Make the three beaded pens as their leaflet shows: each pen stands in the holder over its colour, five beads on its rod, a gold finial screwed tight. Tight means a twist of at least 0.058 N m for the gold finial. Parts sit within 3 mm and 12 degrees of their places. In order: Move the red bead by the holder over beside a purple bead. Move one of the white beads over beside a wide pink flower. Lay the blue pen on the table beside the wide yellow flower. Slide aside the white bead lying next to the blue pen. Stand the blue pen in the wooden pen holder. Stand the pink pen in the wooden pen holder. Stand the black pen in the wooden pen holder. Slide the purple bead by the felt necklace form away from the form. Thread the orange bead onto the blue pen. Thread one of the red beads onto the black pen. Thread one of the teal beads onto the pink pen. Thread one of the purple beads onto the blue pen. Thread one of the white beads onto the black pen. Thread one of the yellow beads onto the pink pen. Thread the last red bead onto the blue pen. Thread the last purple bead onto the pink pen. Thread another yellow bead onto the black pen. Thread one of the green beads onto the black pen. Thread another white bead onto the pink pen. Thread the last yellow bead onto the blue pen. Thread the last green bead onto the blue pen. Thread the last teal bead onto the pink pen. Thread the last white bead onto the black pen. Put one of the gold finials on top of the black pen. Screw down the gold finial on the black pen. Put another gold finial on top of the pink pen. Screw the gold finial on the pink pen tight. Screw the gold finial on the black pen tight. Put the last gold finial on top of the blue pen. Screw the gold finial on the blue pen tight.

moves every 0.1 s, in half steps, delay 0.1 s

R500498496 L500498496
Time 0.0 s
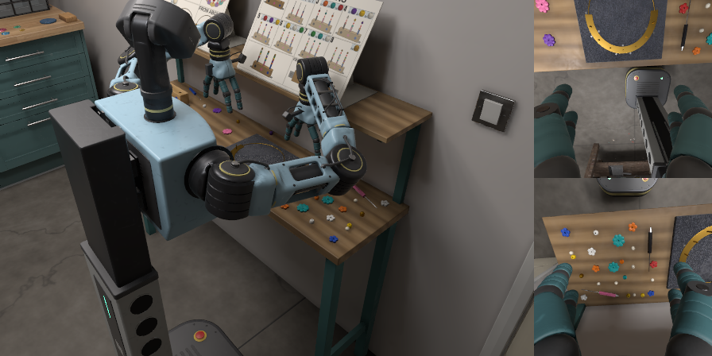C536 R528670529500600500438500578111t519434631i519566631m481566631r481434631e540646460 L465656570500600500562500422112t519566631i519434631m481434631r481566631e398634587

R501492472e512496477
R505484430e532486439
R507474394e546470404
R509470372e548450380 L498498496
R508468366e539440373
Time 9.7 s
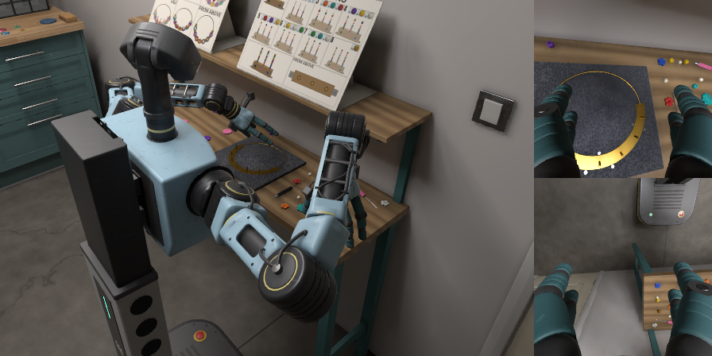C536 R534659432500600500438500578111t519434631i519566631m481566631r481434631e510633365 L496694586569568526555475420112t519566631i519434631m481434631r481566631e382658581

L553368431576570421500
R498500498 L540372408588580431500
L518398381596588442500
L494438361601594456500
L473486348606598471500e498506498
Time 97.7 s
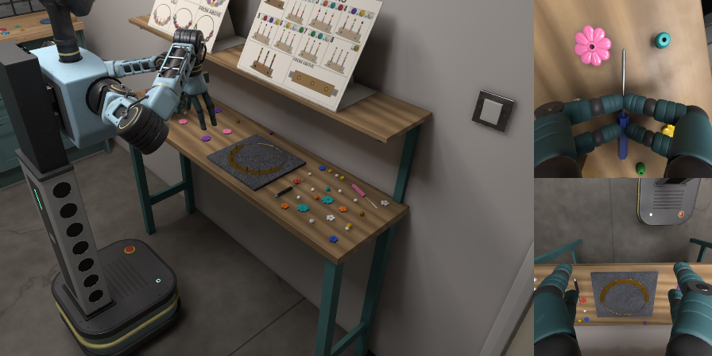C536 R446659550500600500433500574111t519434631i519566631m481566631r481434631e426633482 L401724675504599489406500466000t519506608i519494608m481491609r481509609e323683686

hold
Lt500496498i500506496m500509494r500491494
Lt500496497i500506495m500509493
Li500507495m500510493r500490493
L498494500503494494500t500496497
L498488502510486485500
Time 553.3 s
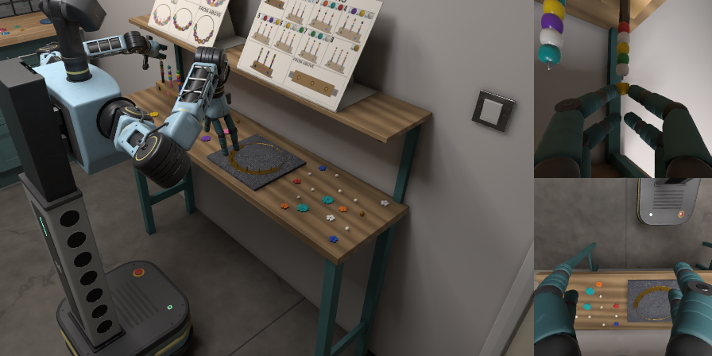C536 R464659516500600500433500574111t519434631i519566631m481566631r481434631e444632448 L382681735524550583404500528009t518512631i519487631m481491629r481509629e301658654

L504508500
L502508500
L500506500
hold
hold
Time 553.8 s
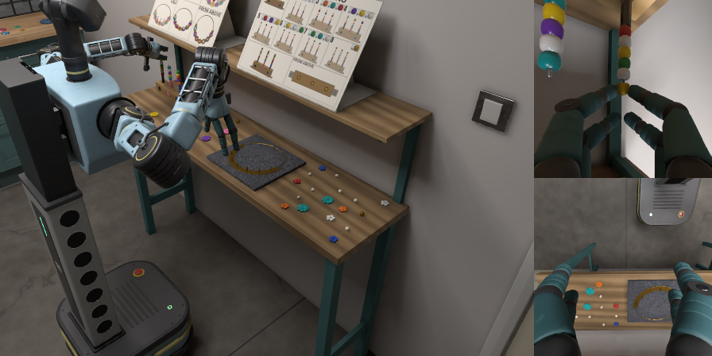C536 R464659516500600500433500574111t519434631i519566631m481566631r481434631e444632448 L383682736524550583404500528009t518512631i519487631m481491629r481509629e301658654

hold
L496500496
L493500493
hold
L492498497498502500500
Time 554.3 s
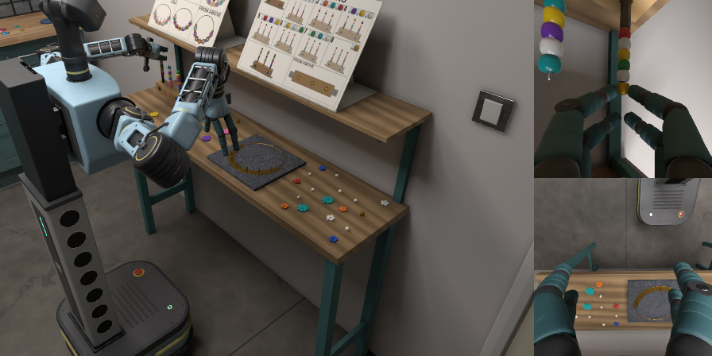C536 R464659516500600500433500574111t519434631i519566631m481566631r481434631e444632448 L382683735524550583404500528009t518512631i519487631m481491629r481509629e301658654

L496500498498512500500
L496500500500524500500
L498500500500534500500
L496500498500538500500
L496498498500540500500
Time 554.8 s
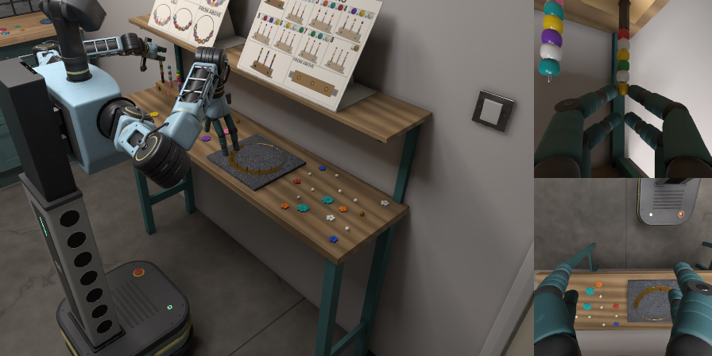C536 R464659516500600500433500574111t519434631i519566631m481566631r481434631e444632448 L382683735533550580407500538009t518512631i519487631m481491629r481509629e297655653

L496498500500540500500
L498498500500540500500i500508497m500502500r500499500
L498498500500536500500t500495498i500509496m500502499r500498499
L498498500500526498500m500503499r500497499
Li500507497r500498499
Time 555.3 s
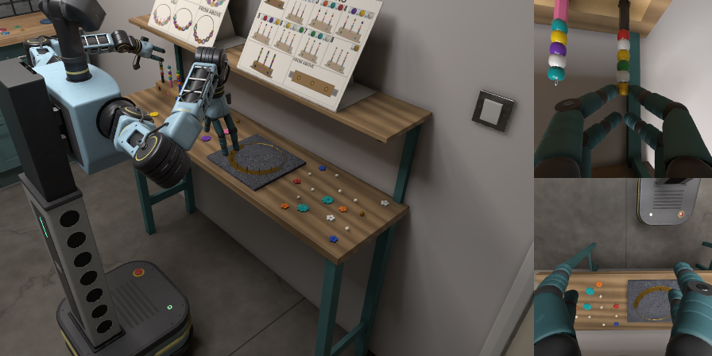C536 R464659516500600500433500574111t519434631i519566631m481566631r481434631e444632448 L382683735553551568421500562009t518512631i519487631m481492629r481509629e293649650

Lt500499499i500502499m500500501r500501500
Lt500501500i500499500m500498500r500503500
L498498498t500504500i500497500m500495500r500505500
Lt500505500i500495500m500493500r500506501
Lt500508500i500492500m500491501r500508502
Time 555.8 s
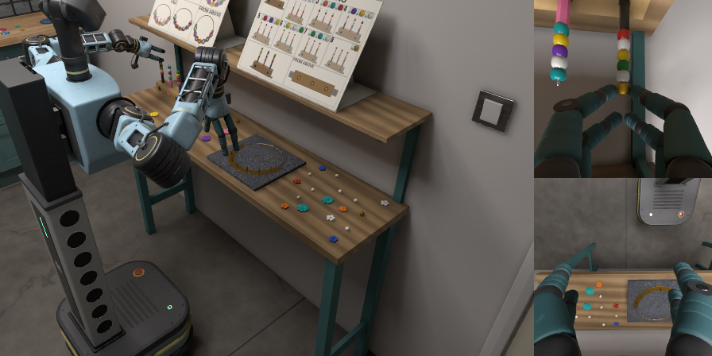C536 R464659516500600500433500574111t519434631i519566631m481566631r481434631e444632448 L382683735558550565425501566012t518514631i519486631m481491629r481510629e292649650

Lt500506500i500494500m500492502r500508502
Lt500503500i500497500m500494502
Lm500496501r500504501
hold
hold
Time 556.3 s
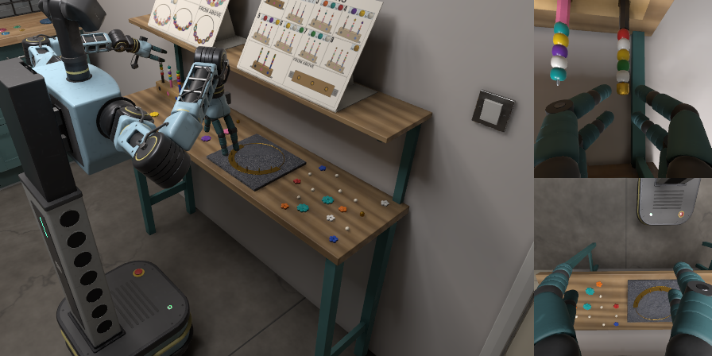C536 R464659516500600500433500574111t519434631i519566631m481566631r481434631e444632448 L382683735558550565425501566026t518521631i519479631m481480631r481520631e292649650

L484498480m500499500r500501500
L469498465r500501500
L469498465
hold
L493500489500500502500
hold
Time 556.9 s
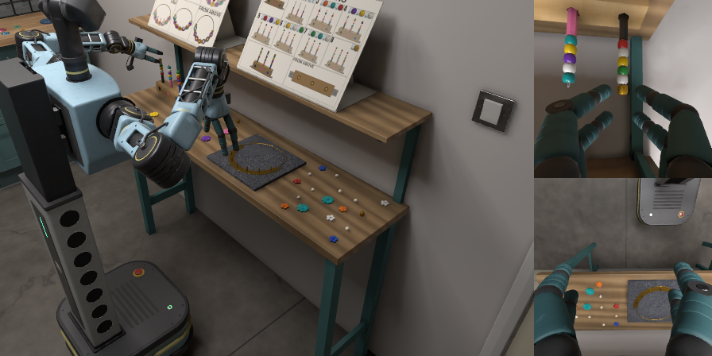C536 R464659516500600500433500574111t519434631i519566631m481566631r481434631e444632448 L378683730558550565425500566026t518521631i519479631m481479631r481520631e288642647

hold
hold
hold
L500498496
L502498496 B500501500
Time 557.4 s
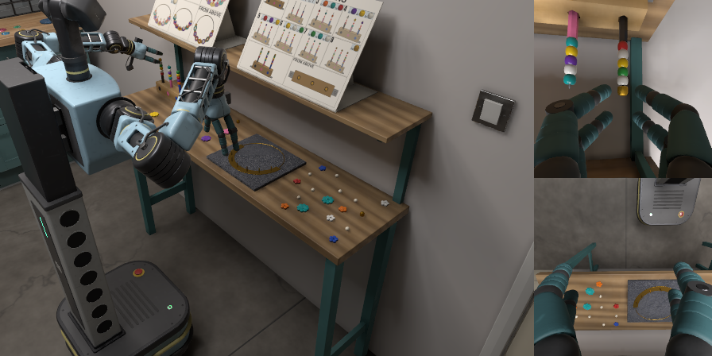C536 R464659516500600500433500574111t519434631i519566631m481566631r481434631e444632448 L378683730557550565425500566026t518521631i519479631m481479631r481520631e288642647

L505498494 B500503500
L505498494 B499503500
L505498494 B499504500
L505498490 B499504500
L509498489 B499505500
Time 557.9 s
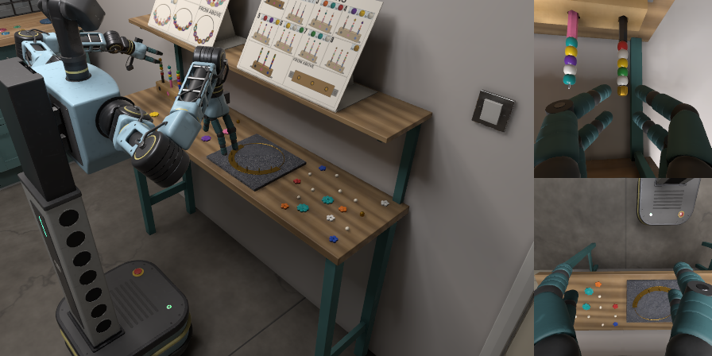C536 R463659517500600500433500574111t519434631i519566631m481566631r481434631e443632449 L378683730557550565425500566026t518521631i519479631m481479631r481521631e287642647

L511500489 B499506500
L511498489 B499507499
L511500489 B499507499
L513498487 B499508500
L516498484 B499508500
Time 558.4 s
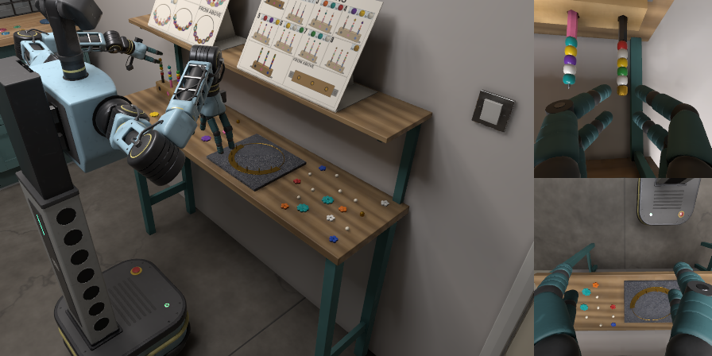C536 R460659519500600500433500574111t519434631i519566631m481566631r481434631e439632451 L378683730557550565425500566026t518521631i519479631m481479631r481521631e285643651

L518498484 B499509500
L518498482 B498510500
L520498482 B498510500
L520498480 B498511500
L522498480 B498512500
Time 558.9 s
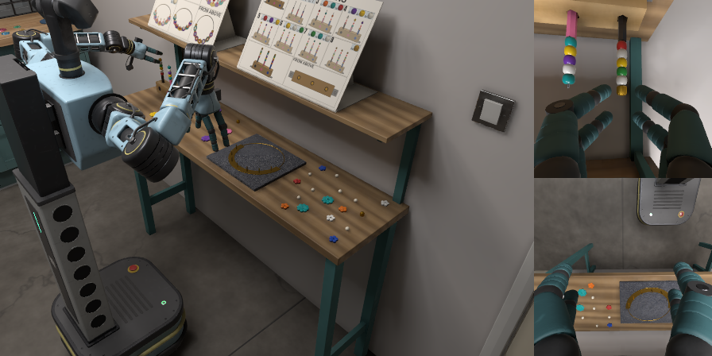C536 R456659522500600500433500574111t519434631i519566631m481566631r481434631e435632454 L378683730557550565425500566026t518521631i519479631m481479631r481521631e282645655

L522500480 B498512499
L522500478 B498512499
L525498476 B498513500
L527498477 B498514500
L527498477 B498514500
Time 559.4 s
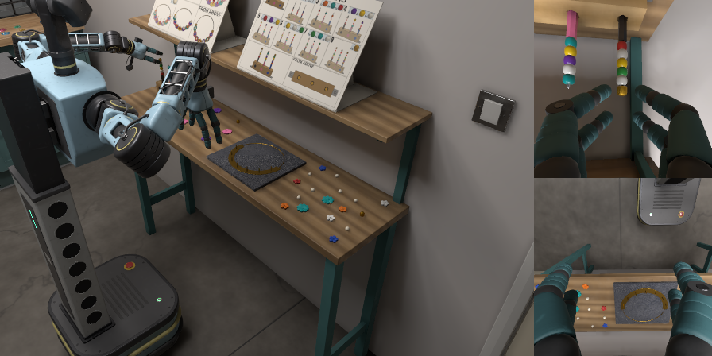C536 R452659526500600500433500574111t519434631i519566631m481566631r481434631e431632458 L378683730557551565425500566026t518521631i519479631m481479631r481521631e279647659

L529500477 B498514500
L529498475 B498515500
L531498473 B498515499
L529498473 B497515499
L531498473 B497516500
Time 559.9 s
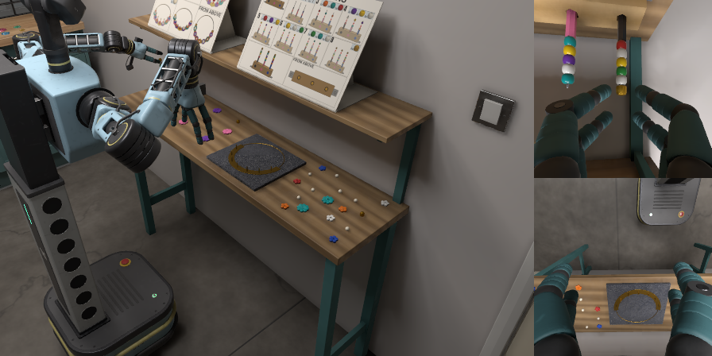C536 R445659531500600500433500574111t519434631i519566631m481566631r481434631e425632463 L378683731557551565425500566026t518521631i519479631m481479631r481521631e276651666

L531498471 B497517500
L531500471 B497517499
L533500473 B497517499
L533498471 B498517500
L535498469 B498517500
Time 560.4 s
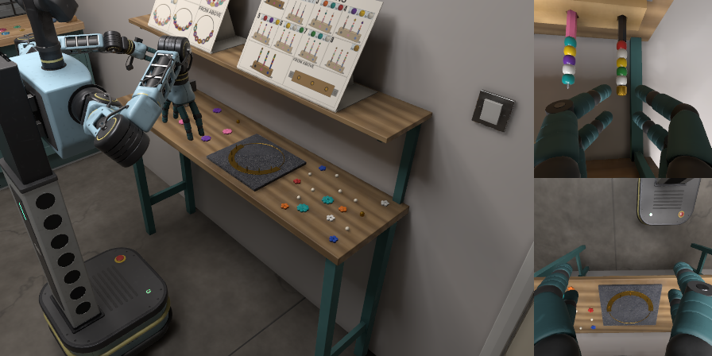C536 R438659536500600500433500575111t519434631i519566631m481566631r481434631e417632468 L378683731557551565425500567026t518521631i519479631m481479631r481521631e273656674

L535498469 B497517500
L533498471e529518511 B497517499
L531498469 B497517499
L533500469 B497518500
L535500469 B497518500
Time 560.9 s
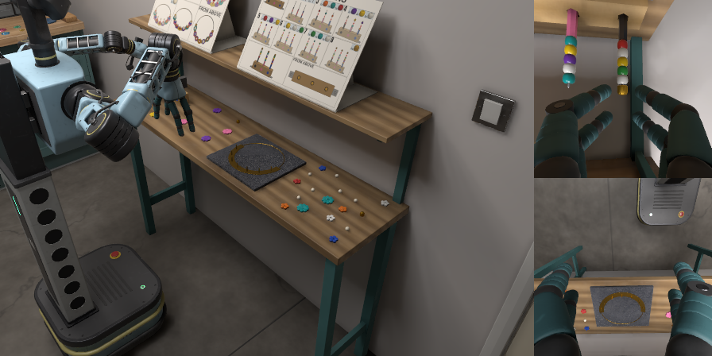C536 R430659542500600500434500575111t519434631i519566631m481566631r481434631e409632475 L378683731557550565425500567026t518521631i519479631m481479631r481521631e271661684

L535498471 B497518500
L535498471 B497517499
L533498469 B498517499
L533498469 B498517500
L533500469 B497518500
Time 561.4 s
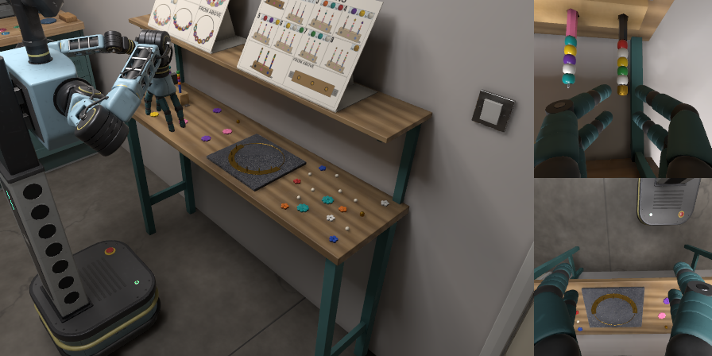C536 R423659548500600500434500575111t519434631i519566631m481566631r481434631e401632481 L378683731558550564426500567026t518521631i519479631m481479631r481521631e271666691

L533500471 B497517500
L531498469 B497517499
L533498471 B497517499
L533498471 B497517500
L531498473 B498516500
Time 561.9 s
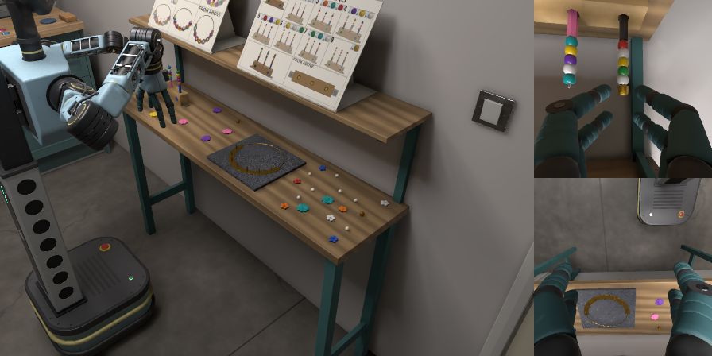C536 R416659553500600500434500575111t519434631i519566631m481566631r481434631e395632485 L378683730558551564426500567026t518521631i519479631m481479631r481521631e272670696

L531500473 B498516500
L531500473 B497516499
L531500473 B497515499
L527498473 B498515500
L527498475 B498514500
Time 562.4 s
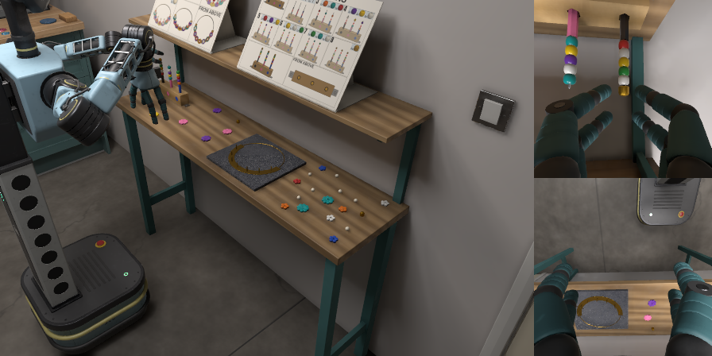C536 R409659559500600500434500575111t519434631i519566631m481566631r481434631e388632491 L379683730558551564426500567026t518521631i519479631m481479631r481521631e273673702

L527498477 B498514500
L527498477 B498514500
L525498476 B498513500
L524500478e530502497 B498512499
L524498478e528498499 B498512499
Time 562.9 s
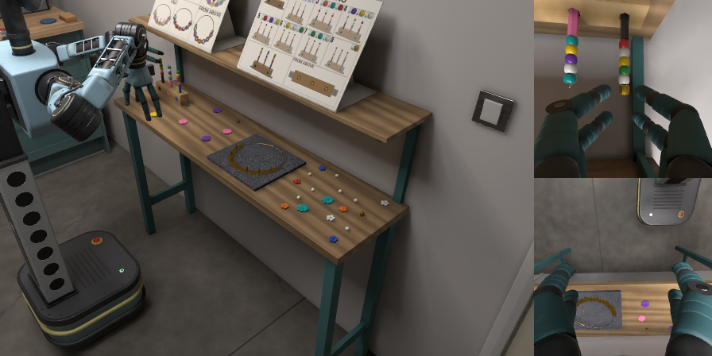C536 R403659564500600500434500575111t519434631i519566631m481566631r481434631e381632496 L379683731558551564426500567026t518521631i519479631m481479631r481521631e274675707

L522498478e526496499 B498512500
L520500480e524496500 B498511500
L518498482e522490502 B498510500
L518498482e522490502 B498510500
L518498484e520490502 B499509500
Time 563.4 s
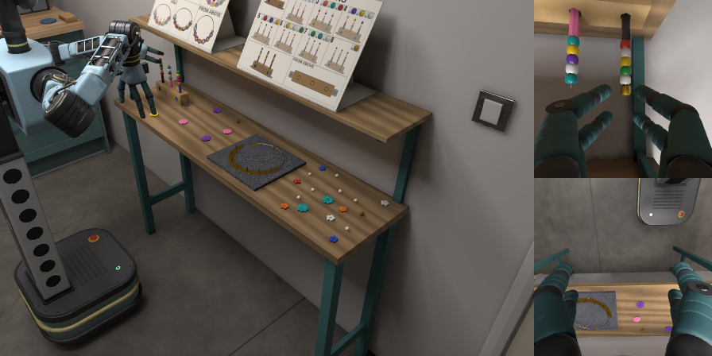C536 R399659567500600500434500575111t519434631i519566631m481566631r481434631e377632499 L379683730558550564426500567026t518521631i519479631m481479631r481521631e275675710

L516500486e520492500 B499509499
L515500487e518492500 B499508499
L511498487e516492500 B498507500
L509498487e514494499 B499506500
L509498487e514494499 B499506500
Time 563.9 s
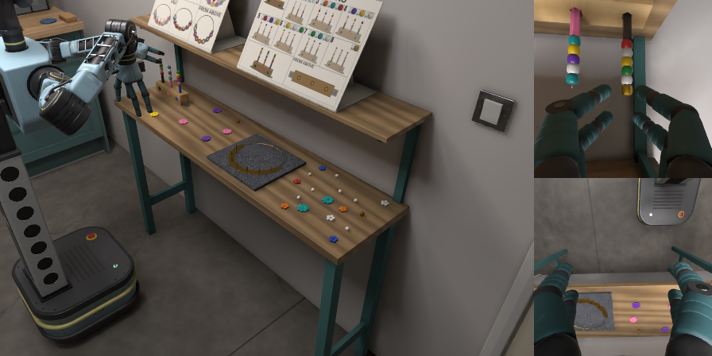C536 R395659570500600500434500575111t519434631i519566631m481566631r481434631e373632502 L379683730558550564426500567026t518521631i519479631m481479631r481521631e275672713

L509498491e514496499 B499505500
L509500493e512496499 B499505500
L505498492e510498499 B500504500
L505498494e506496501 B500503500
L502498496
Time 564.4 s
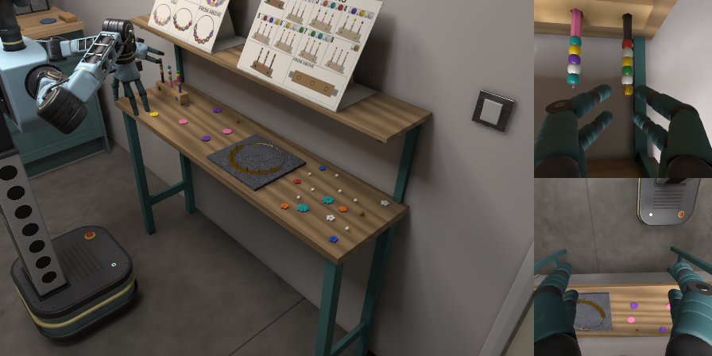C536 R393659572500600500434500575111t519434631i519566631m481566631r481434631e372632504 L380683730558550564426500567026t518521631i519479631m481479631r481521631e276672714

L502498496 B499501500
hold
hold
hold
hold
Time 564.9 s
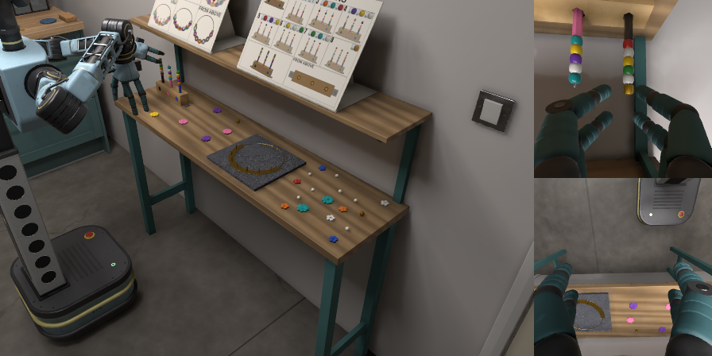C536 R393659572500600500434500575111t519434631i519566631m481566631r481434631e371632504 L380683729558550564426500567026t518521631i519479631m481479631r481521631e276671715

L503502510
L506502521500500498500
L511504529
L511504529
L508502521
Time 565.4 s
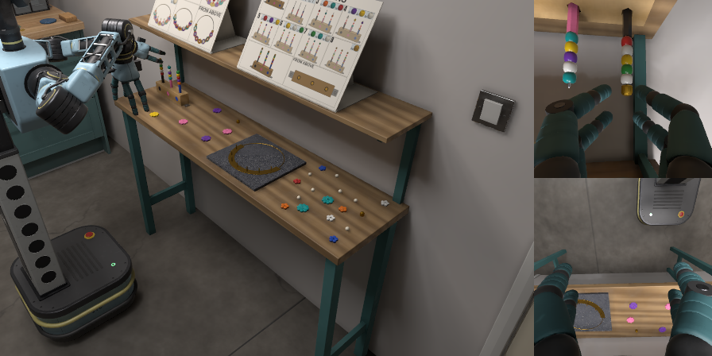C536 R393659572500600500434500575111t519434631i519566631m481566631r481434631e371632504 L381683732558550564426500567026t518521631i519479631m481479631r481521631e276671715

hold
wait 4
L498500502
hold
hold
hold
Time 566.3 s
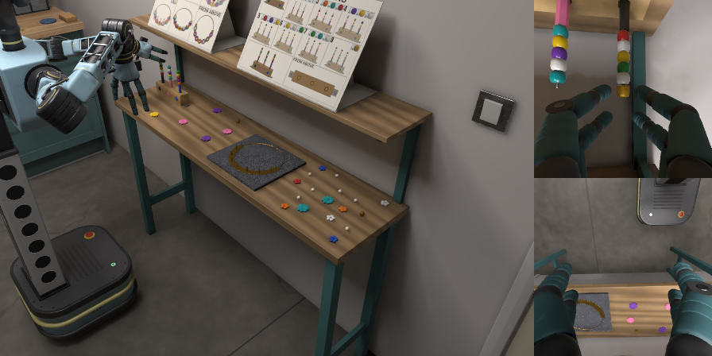C536 R393659572500600500434500575111t519434631i519566631m481566631r481434631e371632504 L382684735558550564426500567026t518521631i519479631m481479631r481521631e277671715

L494498497502512496500
L490498495505520494500t500495500i500505500m500505500r500495500
L490498495505520494500
Lt500495500i500505500
Lt500495500i500505500m500505500r500495500
Lt500495500i500505500m500505500r500495500
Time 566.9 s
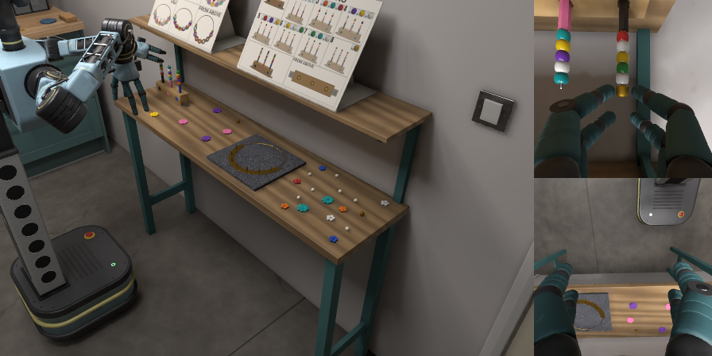C536 R393659572500600500434500575111t519434631i519566631m481566631r481434631e371632504 L382683734566547559433500574016t518516631i519484631m481484631r481516631e271671716

Lt500495500i500505500m500505500
Lt500499500i500502500m500501500r500499500
Lt500496498i500507497m500504498r500495498
Lt500493497i500512495m500509496r500491496
Lt500492496i500513494m500511495r500489495
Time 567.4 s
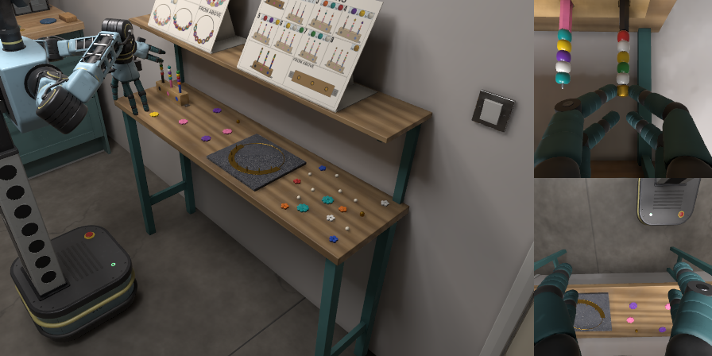C536 R393659572500600500434500575111t519434631i519566631m481566631r481434631e371632504 L382683734566547559433500574010t518512631i519487631m481489630r481510630e271671716

L496500500500506500500m500508496
L496500502500536502500t500491496i500514494m500507497r500493497
L494502501500568502500t500491497
L496502504498590502500e420454518
L497500506498594498500t500494498i500511496m500506498r500494498
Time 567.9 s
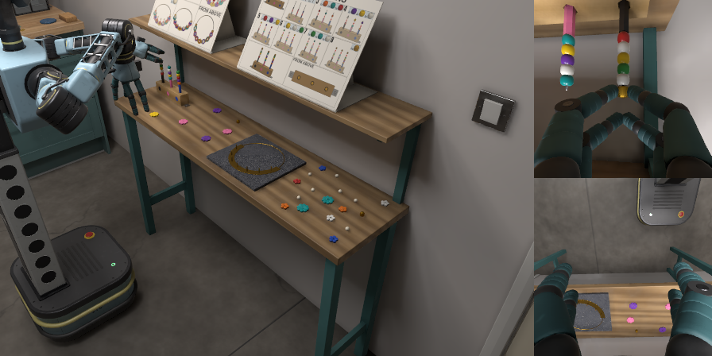C536 R393660572499600500434499575111t519434631i519566631m481566631r481434631e371632504 L382684734573548548446499584005t518510630i519490630m481494628r481506628e266670717

L499490508499574494500t500501500i500501500m500501499r500499499
L501488508499544492500t500506501i500493502m500495501r500505501
L502488504501520494500t500513502i500485502m500487502r500513502
Lt500514502i500484502m500487502r500513502
Lt500509501i500485501
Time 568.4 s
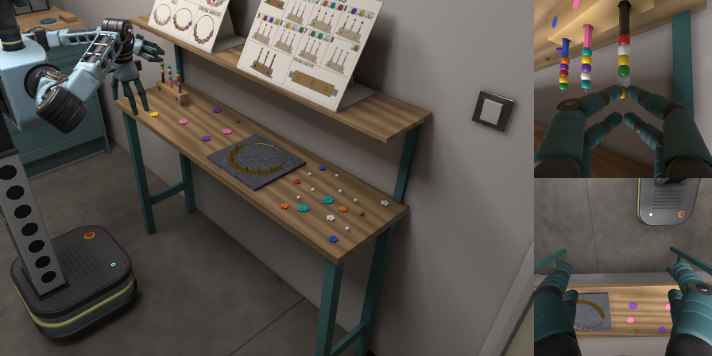C536 R393659572499600500434500575111t519434631i519566631m481566631r481434631e371632504 L382684734588547509489501599014t518516630i519486630m481487630r481513630e258663719

Lt500503501i500494501r500505501
Li500499500
Lt500499500i500502500
hold
hold
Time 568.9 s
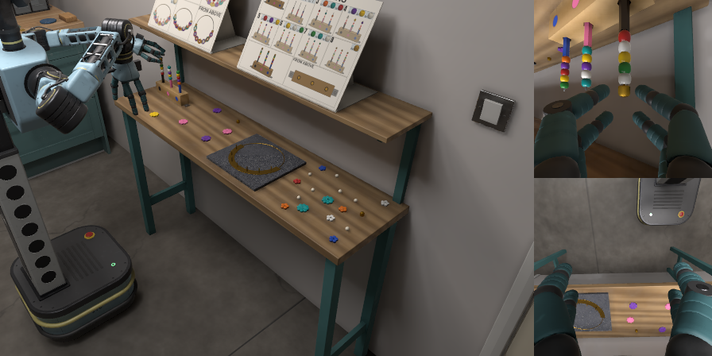C536 R393659572500600500434500575111t519434631i519566631m481566631r481434631e371632504 L382683734588547509489500599027t518521631i519478631m481480631r481520631e258663719

L498502498500472502500i500501500
L500502496500444502500
L504500496500416500500e551534491
L506492501502400498500t500498500i500501500r500499500
L506488503503412494500t500495500i500505500m500504500r500495500
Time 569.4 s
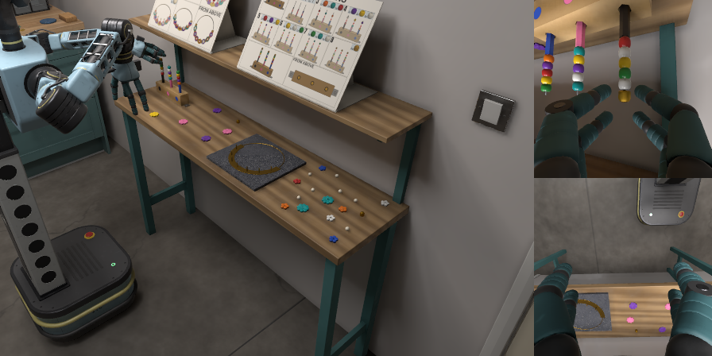C536 R393659572500600500434500575111t519434631i519566631m481566631r481434631e371632504 L382685734580550534461500592026t518521631i519479631m481480631r481520631e261665718

L502486500503442494500t500495500
Lt500495500i500505500m500504500r500495500
Lt500495500i500505500m500504500r500495500
Lt500495500i500505500m500504500r500495500
Lt500496500i500505500m500504500r500495500
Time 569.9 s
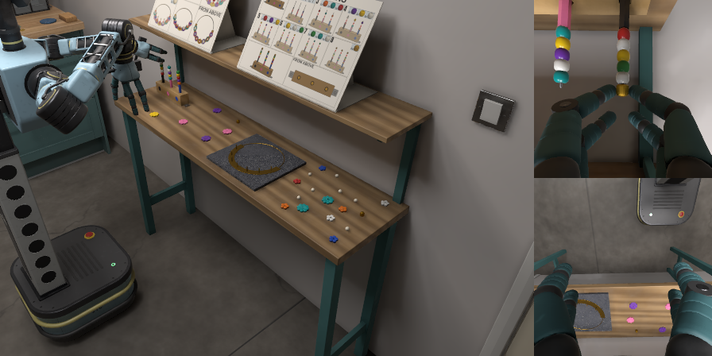C536 R393659572500600500434500575111t519434631i519566631m481566631r481434631e371632504 L383683735566547558434500575012t518513631i519485631m481485631r481514631e272670716

Lt501500500i500500499m500504501
Lt500498499i500502499m500500501r500499500
L498500500t500494498i500507497m500504498r500495498
Lt500491497i500512496m500508496r500491496
Lt500490496i500515494m500511494r500488494
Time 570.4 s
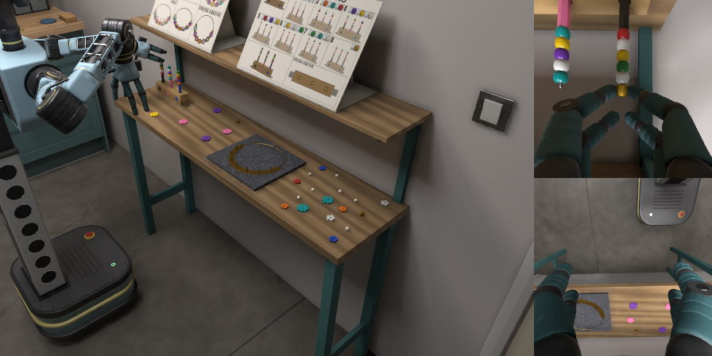C536 R393659572500600500434500575111t519434631i519566631m481566631r481434631e371632504 L383683735566547559433500575010t518511631i519486631m481489630r481508630e272670716

Lm500508496r500492496
L496500500500522500500i500515494m500507497r500493497
L494502499500556502500e434474515
L492502499500582502500
L492502501498592500500
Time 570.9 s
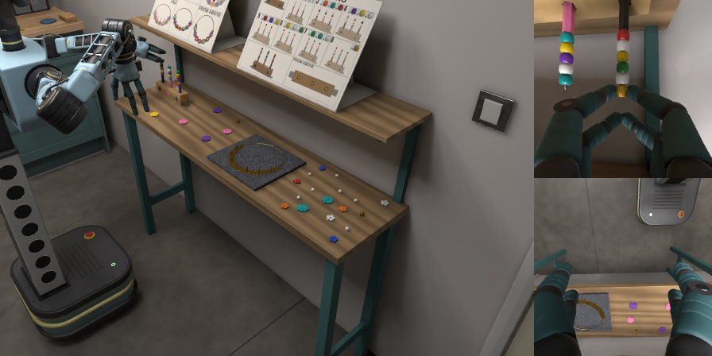C536 R393660572499600500434499575111t519434631i519566631m481566631r481434631e371632504 L383684734574548547447499585008t518510631i519487631m481492629r481505629e268669717

L495496506498586496500t500494498i500510496m500505498r500495498
L499490508499558494500t500498499i500503499m500501499r500499499
Lt500501500i500498500m500499500r500501500
L500490502500512496500t500504500i500497500m500497500r500503500
Lt500506500i500495500m500495500r500507500
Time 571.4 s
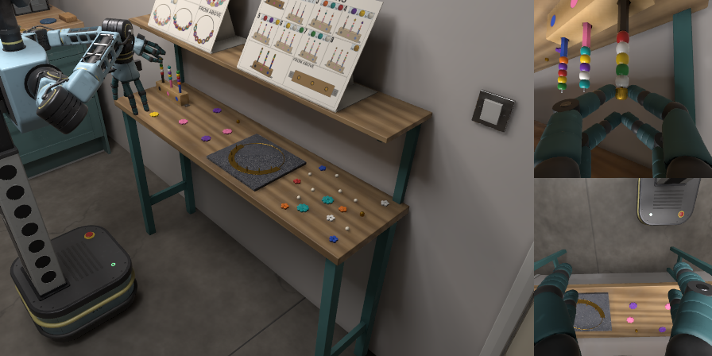C536 R393659572499600500434500575111t519434631i519566631m481566631r481434631e371632504 L383684734587548510489501599011t518512631i519485631m481491629r481506629e259662719

L496496498t500510500i500492500m500491501r500512501
Lt500507500i500495500m500491502r500512502
Li500498500m500493502
Lr500505501
Lm500497501
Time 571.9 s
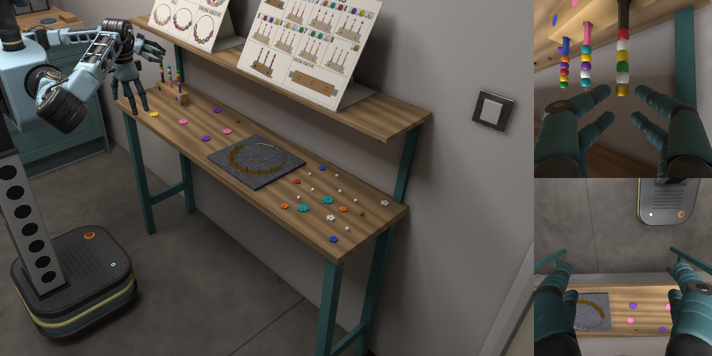C536 R393659572500600500434500575111t519434631i519566631m481566631r481434631e371632504 L383683734588547509490500599027t518521631i519479631m481480631r481520631e259662719

hold
Lr500501500
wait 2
L496502496500472500500
L493502491500444500500
L495500491502418500500e539532492
L502492498502402496500e578540486
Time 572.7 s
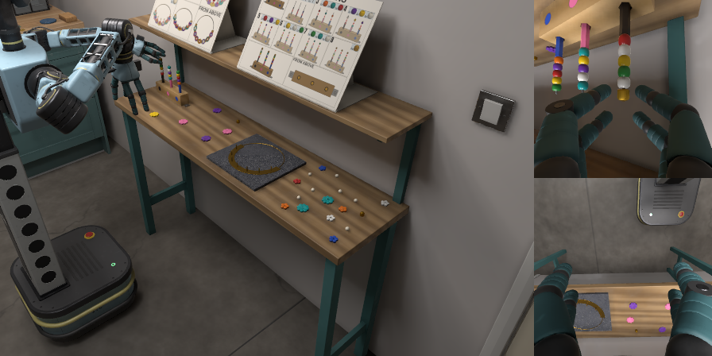C536 R393659572500600500434500575111t519434631i519566631m481566631r481434631e371632504 L382685734584549523473500596027t518521631i519479631m481479631r481520631e259663719

L504488500503410494500t500495500i500505500m500506500r500496500e590536483
L504488500503438494500e568522487
Lt500495500i500505500m500506500r500496500
L496496500t500495500i500505500m500506500r500496500
Lt500495500i500505500m500506500r500496500
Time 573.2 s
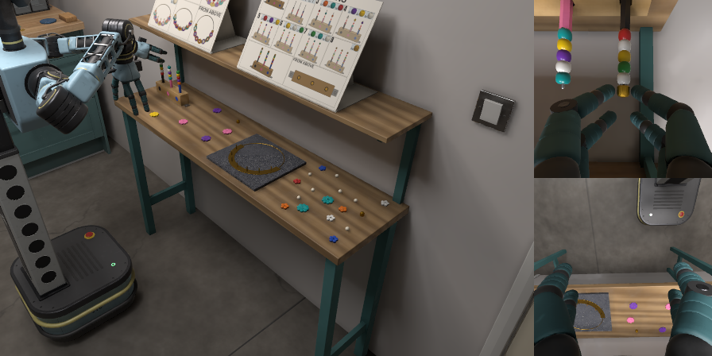C536 R393660572499600500434500575111t519434631i519566631m481566631r481434631e371632504 L383683735566547559434500575017t518516631i519484631m481485631r481517631e271669717

Lt500495500i500505500r500496500
Lt501500500i500501500r500496501
Lt500499499i500503499m500502499r500499500
Lt500495498i500508497m500506497r500496498
Lt500491497i500512495m500510495r500492496
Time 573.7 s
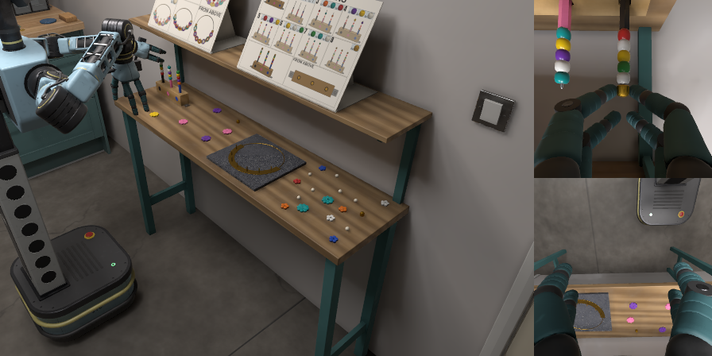C536 R393659572500600500434500575111t519434631i519566631m481566631r481434631e371632504 L382683735566547559433500574011t518513631i519486632m481490631r481512631e272669716

Lt500490496i500514494m500512495r500489495
Lr500492496
L498500500500518500500i500514494
L494502499500552500500t500492497
L494502499500580500500
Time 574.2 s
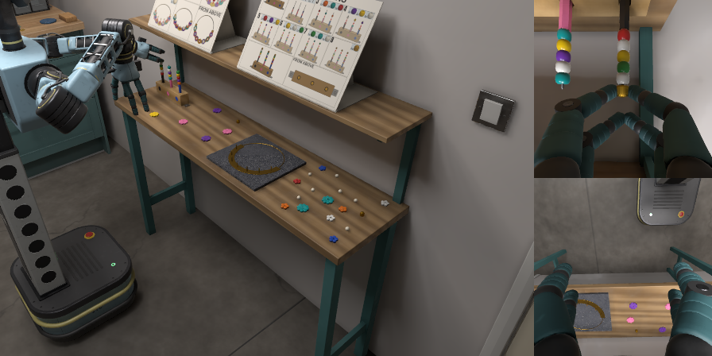C536 R393660572499600500434500575111t519434631i519566631m481566631r481434631e371632504 L383684734568547556437500577008t518512631i519487631m481496629r481508629e271668717

L494500501498592500500
L495496506498588498500t500494498i500510496m500505498r500495498
L499490510499562494500t500498499i500503499m500502499r500498499
Lt500501500i500499500m500499500r500501500
Lt500503500i500497500m500497500r500503500
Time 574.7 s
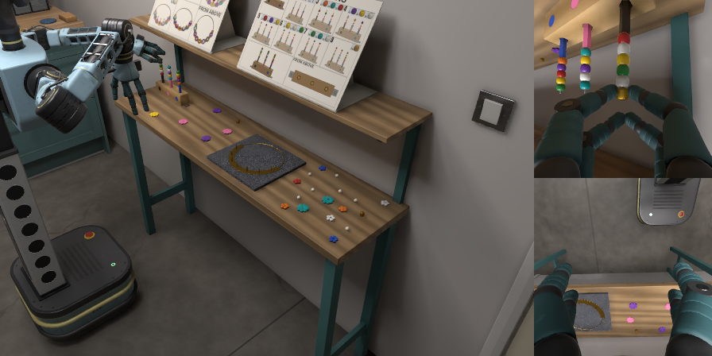C536 R393659572499600500434500575111t519434631i519566631m481566631r481434631e371632504 L383684734587547511488500599010t518513631i519486631m481496629r481509629e259661719

Lt500505500i500495500m500495500r500505500
Lt500509500i500492499m500487501r500508501
Lt500506501i500494500m500487502r500508502
Li500497500m500489502
Lr500504501
